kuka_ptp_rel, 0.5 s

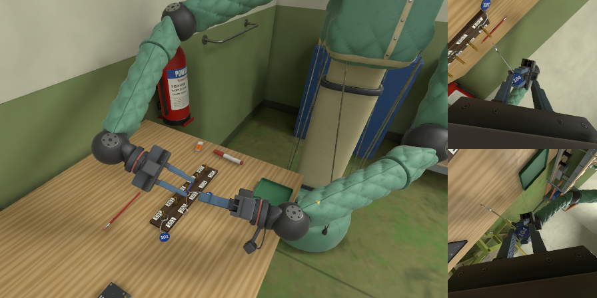R joints 63 51 -85 63 148 -78 -71, 835 -394 179, -16 89 -43, -81 13 57, 29. L joints 39 -2 -50 58 -55 41 27, 846 -332 172, 13 -99 4, 57 11 81, 39. Torso joints 889. Camera 1190 -146 640, -72 -30 -62, -40 92 2

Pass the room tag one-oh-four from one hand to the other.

R: PTP_REL {A1 -7.12, A2 -5.03, A3 15.30, A4 -10.80, A5 2.04, A6 -11.01, A7 7.27}
R: GRIP(24.7)
L: PTP_REL {A1 0.43, A2 -6.21, A3 4.75, A4 -8.95, A5 7.23, A6 6.17, A7 1.56}
